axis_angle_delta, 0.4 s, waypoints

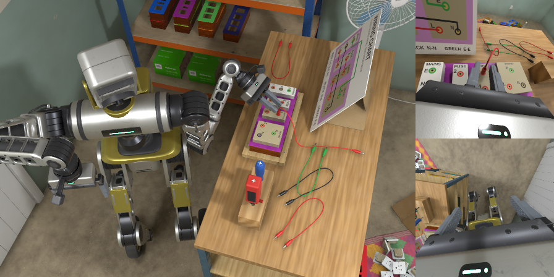R 330 -91 347, 0 0 -100, 0 -100 0, 110. L -81 503 116, 52 69 -50, 80 -60 0, 22. Base. Camera 987 287 1505, -57 -2 -82, 7 99 -7

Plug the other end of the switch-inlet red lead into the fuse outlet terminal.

right position: 0.0 0.0 0.0
left position: -0.2 0.2 15.0; rotation: 0.66 -0.59 -0.46 0.1
base: 0.0 0.0 0.0
